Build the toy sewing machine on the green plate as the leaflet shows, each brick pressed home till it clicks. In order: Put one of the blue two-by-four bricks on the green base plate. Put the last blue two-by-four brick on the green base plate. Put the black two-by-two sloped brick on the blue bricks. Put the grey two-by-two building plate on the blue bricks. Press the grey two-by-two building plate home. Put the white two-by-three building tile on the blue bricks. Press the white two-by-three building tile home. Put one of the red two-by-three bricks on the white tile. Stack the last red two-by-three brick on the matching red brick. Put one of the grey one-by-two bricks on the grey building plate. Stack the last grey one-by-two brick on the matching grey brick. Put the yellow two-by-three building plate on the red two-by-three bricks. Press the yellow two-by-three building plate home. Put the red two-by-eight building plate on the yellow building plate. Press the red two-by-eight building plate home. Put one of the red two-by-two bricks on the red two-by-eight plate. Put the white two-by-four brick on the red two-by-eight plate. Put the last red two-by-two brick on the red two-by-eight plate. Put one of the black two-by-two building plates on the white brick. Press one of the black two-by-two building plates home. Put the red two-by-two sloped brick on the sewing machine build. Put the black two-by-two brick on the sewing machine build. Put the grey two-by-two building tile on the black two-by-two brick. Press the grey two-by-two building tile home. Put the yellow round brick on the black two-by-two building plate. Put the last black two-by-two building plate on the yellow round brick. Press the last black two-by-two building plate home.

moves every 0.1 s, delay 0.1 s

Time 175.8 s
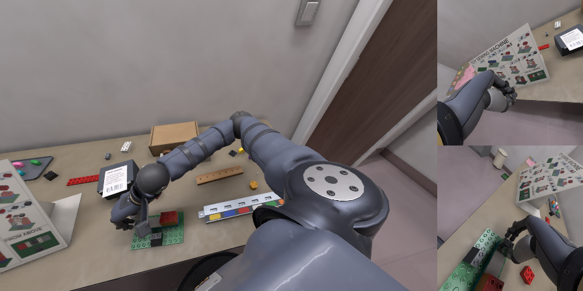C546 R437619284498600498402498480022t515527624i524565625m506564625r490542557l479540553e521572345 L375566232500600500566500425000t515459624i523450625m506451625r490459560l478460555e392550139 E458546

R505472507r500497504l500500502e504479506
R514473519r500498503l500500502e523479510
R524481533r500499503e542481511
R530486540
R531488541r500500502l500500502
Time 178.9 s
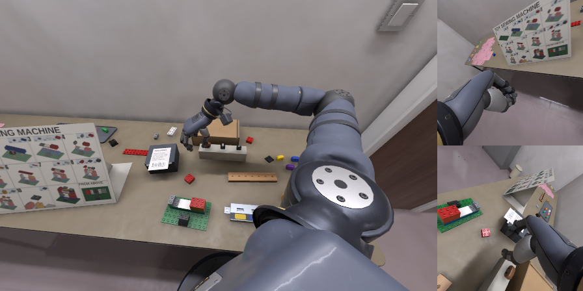C546 R481595343500600500402500480032t515524624i524571625m506570625r491540566l479539560e582551338 L375567232500600500566500425000t515459624i523450625m506451625r490459560l478460555e392550139 E458546

R500500500 B500500577
B500500574
B500500569
B500500564
B500500557
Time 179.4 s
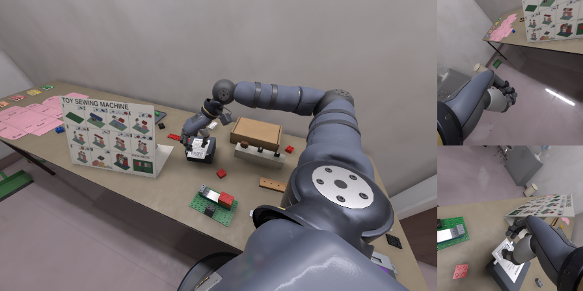C546 R481595343500600500402500480032t515524624i524571625m506570625r491540566l479539560e582551338 L375567232500600500566500425000t515459624i523450625m506451625r490459560l478460555e392550139 E458546

L500500501 B500500548
R501500500 B500500537
B500500527
B500500516
R502500501 L501499502
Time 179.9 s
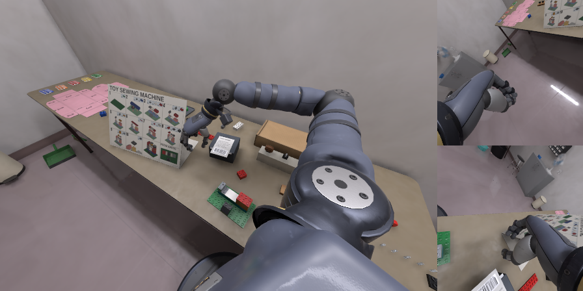C546 R481595343500600500402500480032t515524624i524571625m506570625r491540566l479539560e582551338 L375567232500600500566500425000t515459624i523450625m506451625r490459560l478460555e392550139 E458546

hold
L500500501
hold
hold
R506503513500504500500
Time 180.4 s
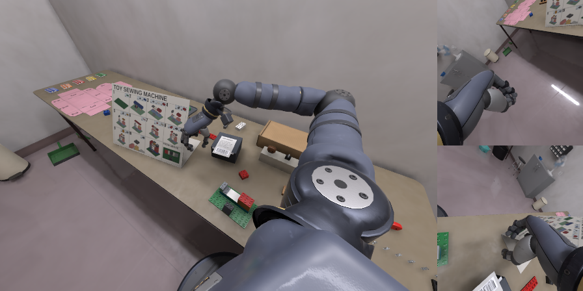C546 R481595343500600500402500480032t515524624i524571625m506570625r491540566l479539560e583551338 L375567233500600500566500425000t515459624i523450625m506451625r490459560l478460555e392550139 E458546

R512506529500508500500
R516508539500510500500
R518509543500512500500
R519510545500513500500
R519510546500513500500
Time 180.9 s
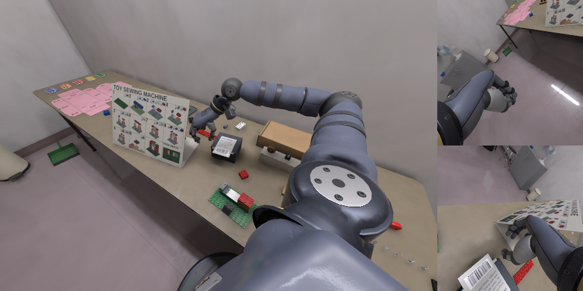C546 R487597356500600500400500492032t515524624i524571625m506571625r491540566l479539560e586551335 L375567232500600500566500425000t515459624i523450625m506451625r490459560l478460555e392550139 E458546

R519510546501512500500
R518509545501512500500
R518509545500513500500
R519510545500513500500
R519510545501512499500
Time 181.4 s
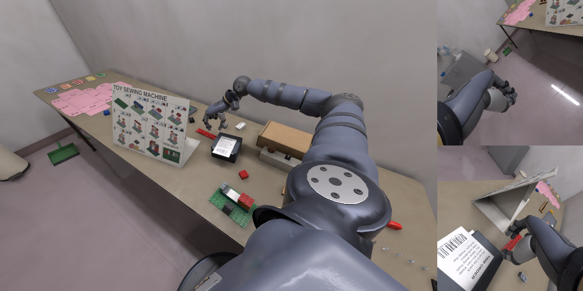C546 R497603381499600500401500516032t515524624i524571625m506571625r491540566l479539560e587552335 L375567232500600500566500425000t515459624i523450625m506451625r490459560l478460555e392550139 E458546

R518510545501512499500e490500507
R518509545501513500500
R518509545501513500500
R517513539500511500500
R513514533501509500500
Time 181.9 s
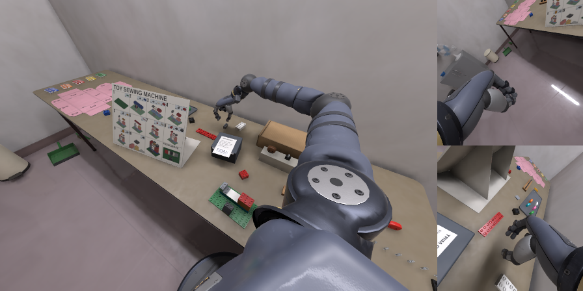C546 R509609408500600500409500542032t515524624i524571625m506571625r491540566l479539560e581554339 L375567233500600500566500425000t515459624i523450625m506451625r490459560l478460555e392550139 E458546

R508515521501507500500
R504515509
R501509502
R500502500500501499500
hold
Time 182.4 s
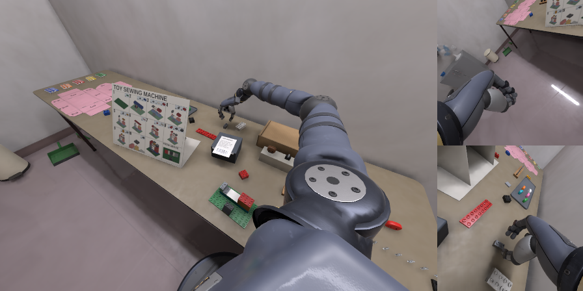C546 R514616418499600500414500551032t515524624i524571625m506571625r491540566l479539560e576557341 L375567232500600500566500425000t515459624i523450625m506451625r490459560l478460555e392550139 E458546

hold
hold
hold
R499511500
R497521500
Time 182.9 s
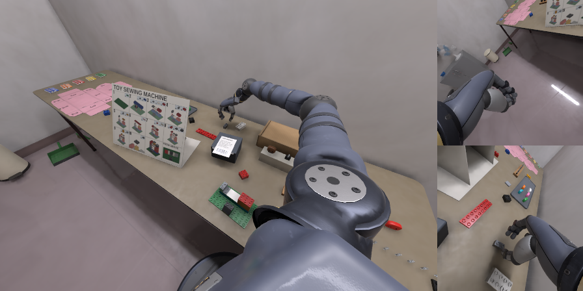C546 R513616418500600500414500551032t515524624i524571625m506571625r491540566l479539560e576557341 L375567232500600500566500425000t515459624i523450625m506451625r490459560l478460555e392550139 E458546

R497523499
R499520500
R500515500
R500511500
R500506500
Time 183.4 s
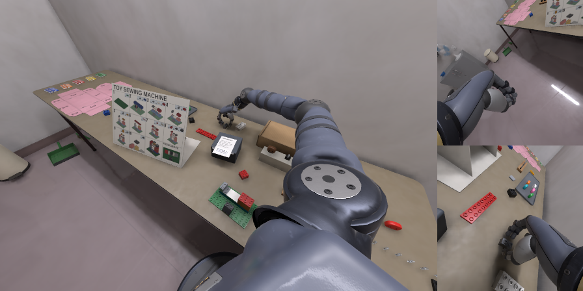C546 R513627418500600500414501551032t515524624i524571625m506571625r491540566l479539560e574561342 L375567232500600500566500425000t515459624i523450625m506451625r490459560l478460555e392550139 E458546

R500502500
hold
Rt500504500i500496500m500496500
hold
Ri500496500m500496500
Rt500503500i500496500m500496500
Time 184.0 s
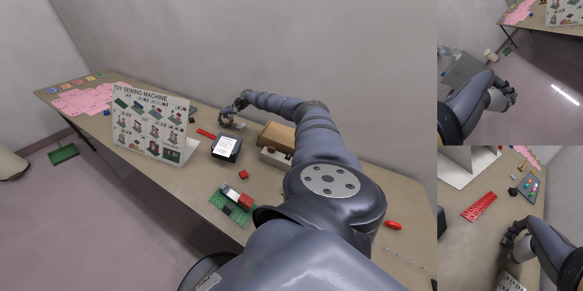C546 R513628418500600500414501551026t515526624i524568625m506568625r491540566l479539560e573561342 L375567232500600500566500425000t515459624i523450625m506451625r490459560l478460555e392550139 E458546

Rt500503500i500496500m500496500
Ri500496500m500496500
Rt500503500i500495500m500496500
Rt500503500i500495500m500496500
Rt500503500i500495500m500496500
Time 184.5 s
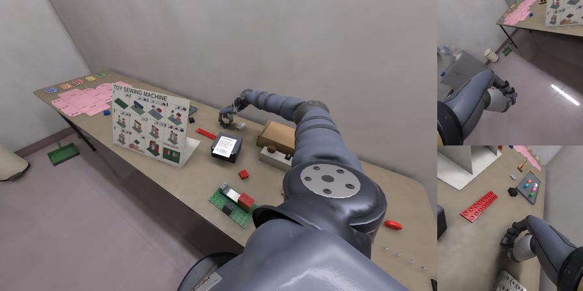C546 R513628418500600500414501551016t515530624i524561625m506562625r491540566l479539560e573561342 L375567232500600500566500425000t515459624i523450625m506451625r490459560l478460555e392550139 E458546

Rt500499500i500499500m500495500
Rt500504499i499498499m500499499
Rt501513497i499495498m500497498r500500497l500500498
Rt502520494i498492497m499494497l501500497
Rt502519493i498491496m499492496r500500497
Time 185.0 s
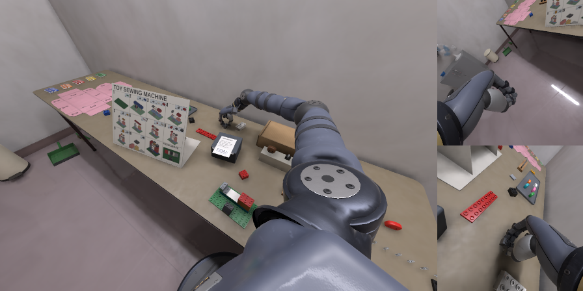C546 R513628418500600500414501551011t515532624i524558625m506559625r491540565l478539558e573561342 L375567232500600500566500425000t515459624i523450625m506451625r490459560l478460555e392550139 E458546

Rt502519494i498489497m499490496r500500497l501501497
Rt502518494
Rr499500497l500500498
Rm500491496r499500497l500500498
hold
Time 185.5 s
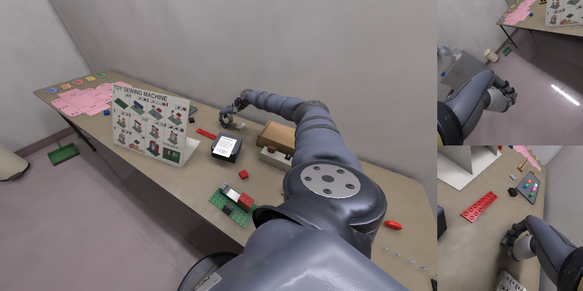C546 R513628418500600500414500551010t515533624i523558626m506558625r490540561l479540555e573561342 L375567233500600500566500425000t515459624i523450625m506451625r490459560l478460555e392550139 E458546

R500493500i498490496r500501497l500501498
R500479500
R500465500e507486498
R500457499r500501499l500501499e506483500
R500454499
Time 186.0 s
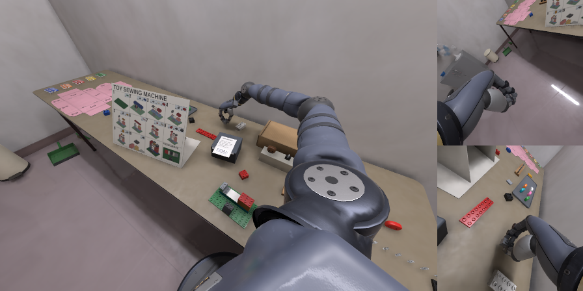C546 R513617418500600500414500551010t515533624i523558626m506558625r490541557l478541552e575558341 L375567232500600500566500425000t515459624i523450625m506451625r490459560l478460555e392550139 E458546

R500454500
R500459501i499490496r500501499l500500499
R500467500
R500478499
R500491500
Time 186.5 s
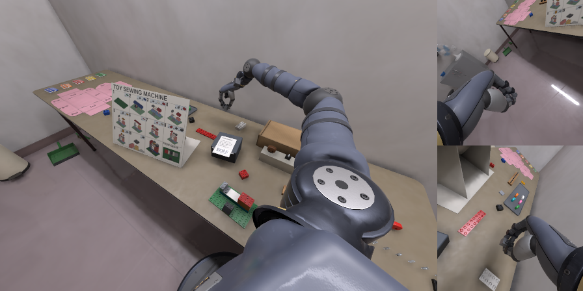C546 R513597418500600500414500551010t515533624i524558625m506558625r490542556l478542551e577551341 L375566233500600500566500425000t515459624i523450625m506451625r490459560l478460555e392549140 E458546

hold
hold
R500500500
B497500500
B488500499
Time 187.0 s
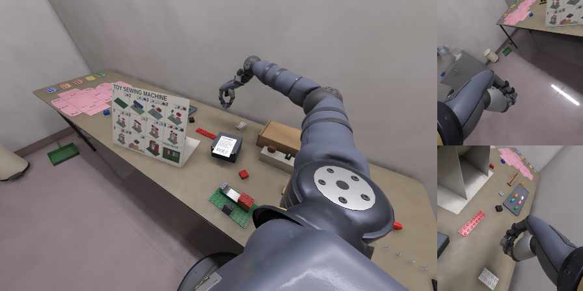C546 R513594418500600500414501551010t515533624i524558625m506558625r490542556l478542551e576551341 L375566232500600500566500425000t515459624i523450625m506451625r490459560l478460555e392549140 E458546

B475500497
R502498497501500501500 B463500496
R503497497 B453500494
B445500493
B439501493
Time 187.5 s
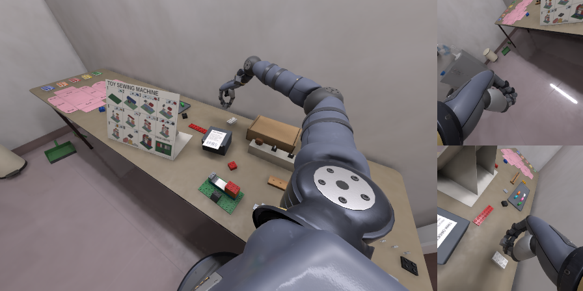C546 R513594418500600500414500551010t515533624i524558625m506558625r490542556l478542551e577551341 L375566232500600500566500425000t515459624i523450625m506451625r490459560l478460555e392549139 E458546

B437501493
B438500494
B441500495
B447500494
B456500494
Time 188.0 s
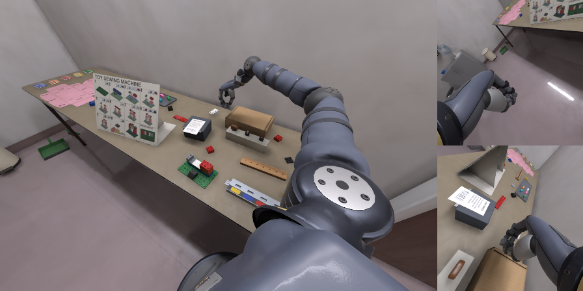C546 R512594418500600500414500551010t515533624i524558625m506558625r490542556l478542551e574551344 L375566233500600500566500425000t515459624i523450625m506451625r490459560l478460555e390549142 E458546

B467500496
B479500497
hold
hold
hold
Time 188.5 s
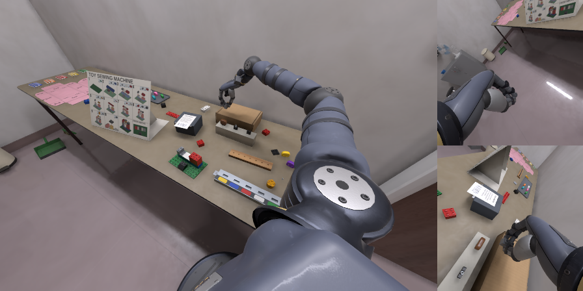C546 R512594418500600500414499551010t515533624i524558625m506558625r490542556l478542551e576551342 L375566233500600500566501425000t515459624i523450625m506451625r490459560l478460555e391550140 E458546

hold
hold
R490500488
R478502478500501500500
R471503471500502500500
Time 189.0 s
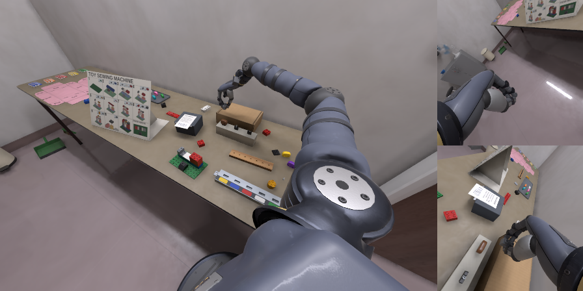C546 R509595414500600500414500551010t515533624i524558625m506558625r490542556l478542551e577551341 L375566232500600500566500425000t515459624i523450625m506451625r490459560l478460555e392549140 E458546

R469502467500502500500
R467502464500502500500
R466503464
R465503464499501500500
R465503465499502500500e491498505
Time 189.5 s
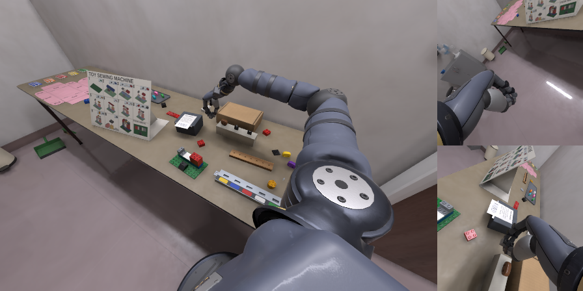C546 R493596398500600501416500554010t515533624i524558625m506558625r490542556l478542551e579551340 L375566233500600500566500425000t515459624i523450625m506451625r490459560l478460555e392549140 E458546

R466503465e488498506
R466502465500502501500e485500507
R466503464e482500508
R466505465500502500500
R467509466
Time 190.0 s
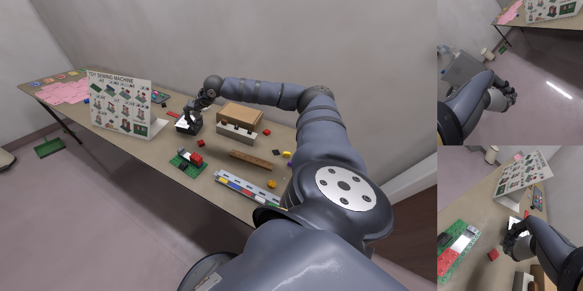C546 R472597377500600500418500557010t515533624i524558625m506558625r490542556l478542551e572551343 L375566232500600500566500425000t515459624i523450625m506451625r490459560l478460555e392549140 E458546

R469513467500502500500
R475519474
R482524482500501500500
R491523490
R498518496
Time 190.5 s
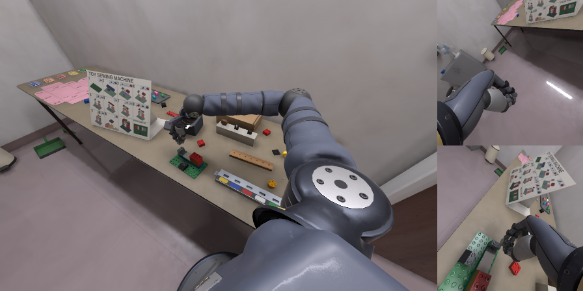C546 R459607363500600500419500559010t515533624i524558625m506558625r490542556l478542551e560555347 L375566233500600500566500425000t515459624i523450625m506451625r490459560l478460555e392549140 E458546

R500510500
hold
R500500500
hold
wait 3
R498499499500501501500
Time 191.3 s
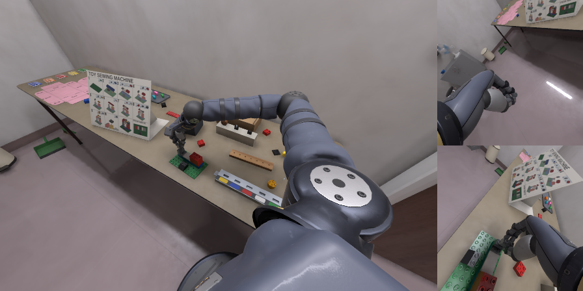C546 R458611363500600500419500559010t515533624i524558625m506558625r490542556l478542551e559557347 L375566232500600500566500425000t515459624i523450625m506451625r490459560l478460555e392549140 E458546

R497500498500501502500
R498504498
R499508499
R500508500
R500505500
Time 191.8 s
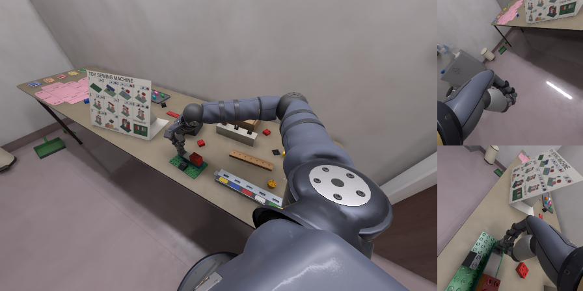C546 R457613362498600500420498560010t515533624i524558625m506558625r490542556l478542551e559558347 L375566232500600500566500425000t515459624i523450625m506451625r490459560l478460555e392549140 E458546

R500502500
R500501500
hold
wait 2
R500503500t502520493r499501500
R500505500
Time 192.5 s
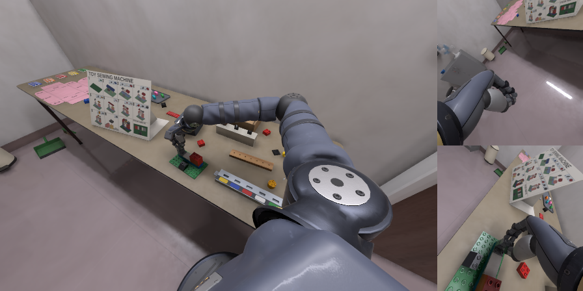C546 R457614362498600500420498560010t515533624i524558625m506558625r490542556l478542551e559558347 L375566233500600500566500425000t515459624i523450625m506451625r490459560l478460555e392549140 E458546

R501507500
R500508500
hold
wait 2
R501502500
R501499499t502516495i498493498m500493497
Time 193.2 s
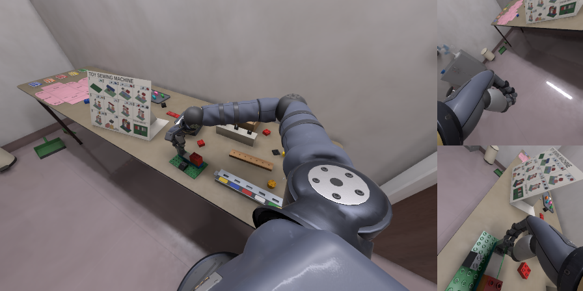C546 R457615363498600501420498560010t515533624i524557625m506558625r489543556l478542551e558559348 L375566233500600500566500425000t515459624i523450625m506451625r490459560l478460555e392549140 E458546

R500499499t500505499i499497499m500497499
Rt500499500i500500499m500501500
R500499500t500498500i500502500m500502500
Rt500497500i500503500m500503500
Rt500496500i500504500m500504500
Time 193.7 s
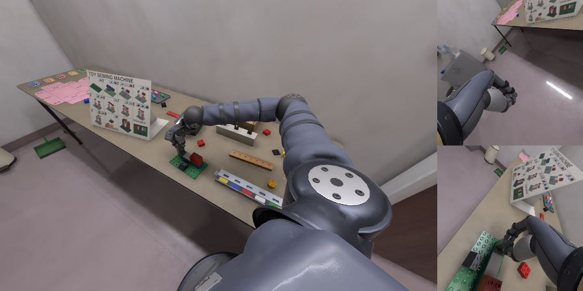C546 R457614362498600500420498560014t515531624i524559625m507560625r489543556l478542551e559559347 L375566232500600500566500425000t515459624i523450625m506451625r490459560l478460555e392549140 E458546

Rt500496500i500506500m500505500r500498504l501498504
Rt500499500r500499503l500499503
Rr500498506l501498506
Rm500501500r500500504l500499503
R501497500r500500504l500500503
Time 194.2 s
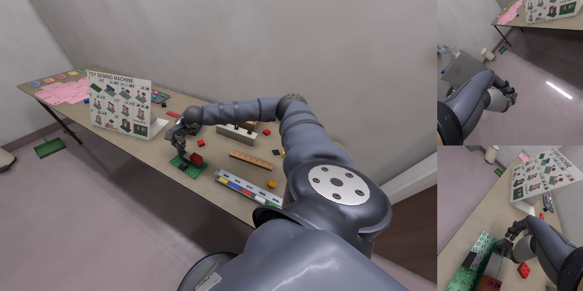C546 R457614362498600500420498560023t515527624i524566625m507566625r490541560l478540555e559559347 L375566233500600500566500425000t515459624i523450625m506451625r490459560l478460555e392549140 E458546

R501484499r500500502l501500502e500490501
R503470497500501500500r500500502l501499502
R509460492r500500502l501500501
R516455487l500500501
R519454485500501499500r500499501
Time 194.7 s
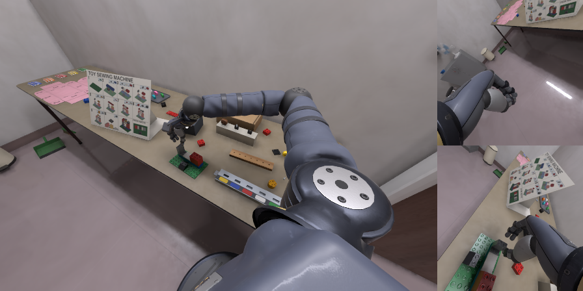C546 R459602360498600500421498561023t515527624i524566625m507566625r490541565l479539559e561553347 L375565232500600500566500425000t515459624i523450625m506451625r490459560l478460555e392549140 E458546

R520455484
R520455484
R519455484e512483495
R519455484499501499500e510483496
R520455485e508483495
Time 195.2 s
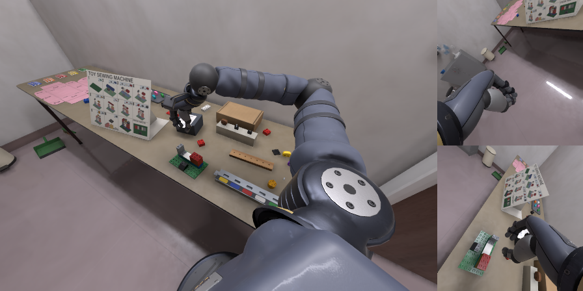C546 R470578352499600501421498561023t515527624i524566625m507566625r490540566l478539559e569545344 L375566232500600500566500425000t515459624i523450625m506451625r490459560l478460555e392549140 E458546

R519456485500501499500
R518458485
R515464487
R512472490
R506484495499501500500
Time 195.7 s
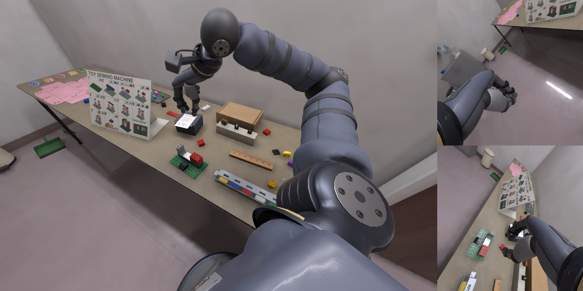C546 R479557344499600501422499563023t515527624i524566625m507566625r490540566l478539559e573538342 L375566233500600500566500425000t515459624i523450625m506451625r490459560l478460555e392549140 E458546

R502495499
hold
hold
hold
Rt500496501i500506502m499497498
Rt500484502i498519503m498484486
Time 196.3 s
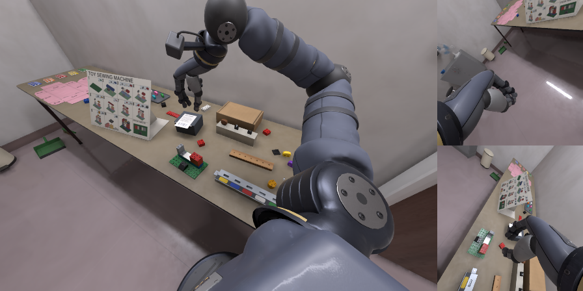C546 R482551342499600500423500563023t515527624i524566625m507566625r490540566l478539559e573536342 L375566233500600500566500425000t515459624i523450625m506451625r490459560l478460555e392549140 E458546

Rt500471501i497531501m499477467
Rt500467498i494530497m501484462
Rt500476496i494519495m501495471
Ri495509497m501499485
hold
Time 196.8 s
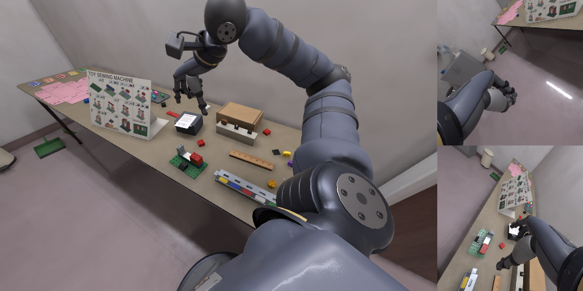C546 R481551342500600500423500563066t515492624i518603625m506543583r490540566l478539559e573536342 L375566232500600500566500425000t515459624i523450625m506451625r490459560l478460555e392549140 E458546

Rm500500495
hold
R500496500e500495500 L500496500e501495499
R500488500e500487500 L500488500e501487499
R500481500e500480500 L500481500e500481500
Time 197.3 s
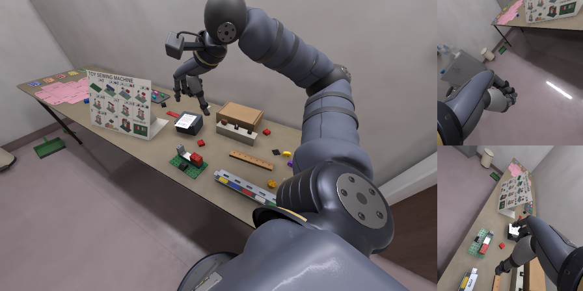C546 R481551342500600500423500563072t515487623i515606623m506543575r490540566l478539559e573536342 L375566232500600500566500425000t515459624i523450625m506451625r490459560l478460555e392549140 E458546

R500477500e499478500 L501477500e500478501
R500476500e499478500 L500476500e500478501
R500480500e500480500 L500480500e500480500
R500487500e501484500 L500486500e501484499
hold
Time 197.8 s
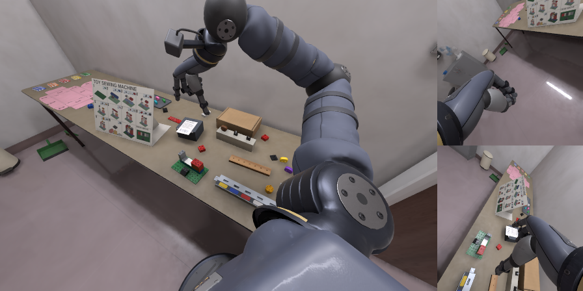C546 R481550342500600500423500563072t515487623i515606623m506543575r490540566l478539559e573536342 L375565233500600500566500425000t515459624i523450625m506451625r490459560l478460555e391549140 E458546

hold
R500500500
hold
hold
hold
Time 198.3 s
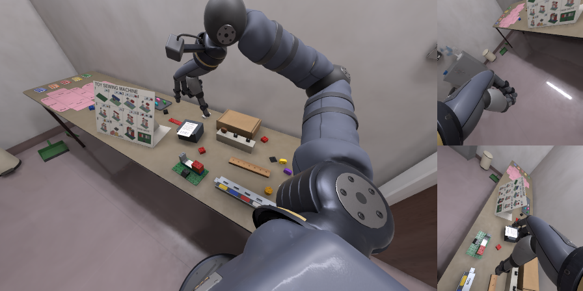C546 R481552342500600500423500563072t515487623i515606623m506543575r490540566l478539559e573537342 L375566233500600500566500425000t515459624i523450625m506451625r490459560l478460555e392550140 E458546

hold
B503500500
B508500501
B514500503
B520500505
B526500506
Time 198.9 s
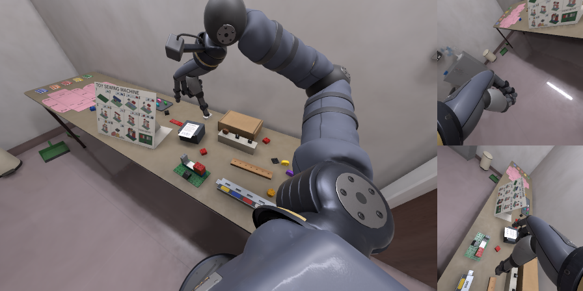C546 R481551342499600500423499563072t515487623i515606624m506543575r490540566l478539559e573537341 L375566233500600500566500425000t515459624i523450625m506451625r490459560l478460555e392550139 E458546

B531500508
B536500509
B541501510
B546501510
B551501510
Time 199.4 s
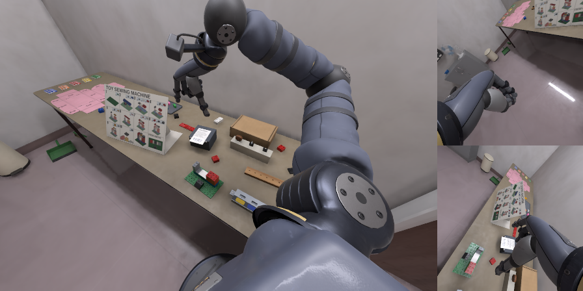C546 R481551342499600500423499563072t515487623i515606624m506543575r490540566l478539559e575537340 L375566233500600500566500425000t515459624i523450625m506451625r490459560l478460555e393550139 E458546

B555500509
B558501511
B561501513
B565501514
B568501513
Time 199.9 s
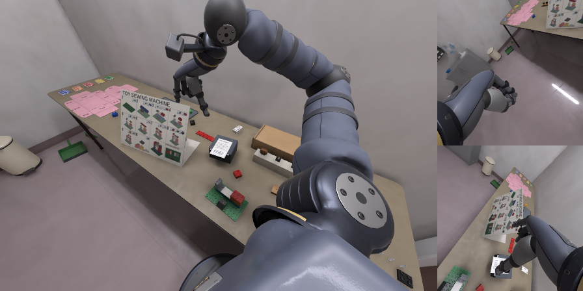C546 R481551342499600500423499563072t515487623i515606624m506543575r490540566l478539559e575537339 L375566233500600500566500425000t515459624i523450625m506451625r490459560l478460555e393549138 E458546

B569501514
B571501514
B572501514
B573501515
B573501515
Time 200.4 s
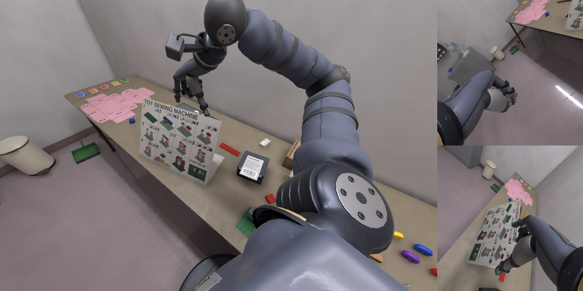C546 R481552342499600500423500563072t515487623i515606624m506543575r490540566l478539559e576537339 L375566233500600500566500425000t515459624i523450625m506451625r490459560l478460555e394550137 E458546

B573501515
B572501515
B571501515
B570501514
B568501513
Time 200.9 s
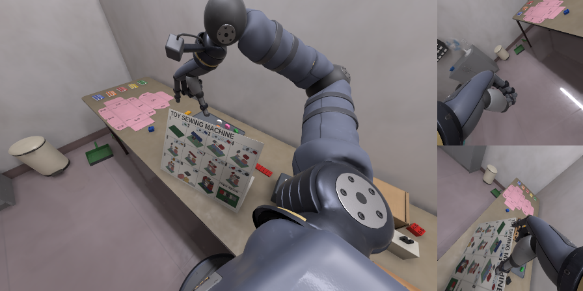C546 R481552342500600500423500563072t515487623i515606624m506543575r490540566l478539559e576537339 L375566233500600500566500425000t515459624i523450625m506451625r490459560l478460555e394549137 E458546

B565501513
B562501513
B559501512
B555501511
B551501510
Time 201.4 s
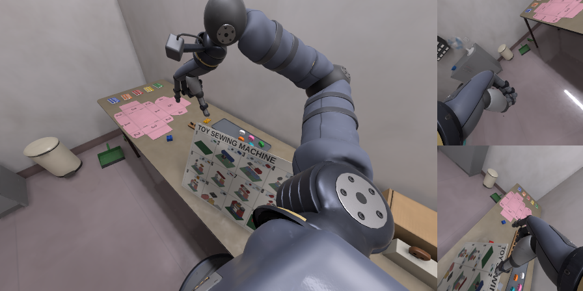C546 R481552342500600500423500563072t515487623i515606624m506543575r490540566l478539559e575537339 L375566233500600500566500425000t515459624i523450625m506451625r490459560l478460555e393549138 E458546

B546500508
B542500507
B537500508
B532500508
B526500506
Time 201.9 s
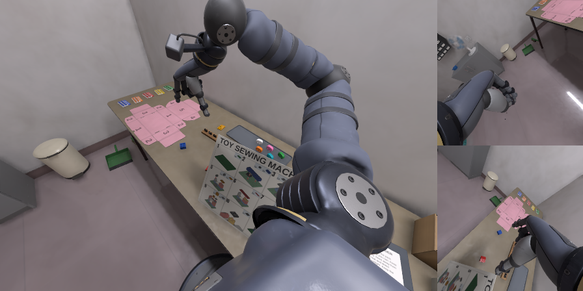C546 R481552342500600500423500563072t515487623i515606624m506543575r490540566l478539559e574537340 L375566232500600500566500425000t515459624i523450625m506451625r490459560l478460555e393549138 E458546

B521500505
B515500504
B509500502
hold
hold
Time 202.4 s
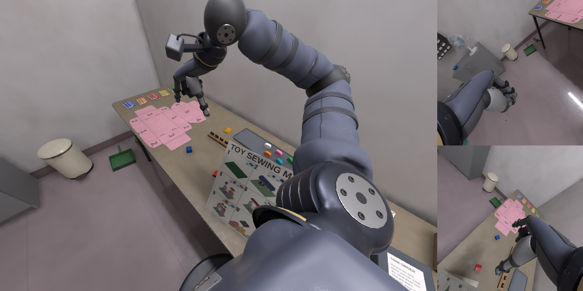C546 R481552342500600500423500563072t515487623i515606624m506543575r490540566l478539559e573537342 L375566232500600500566500425000t515459624i523450625m506451625r490459560l478460555e392549139 E458546

hold
hold
hold
hold
E488500
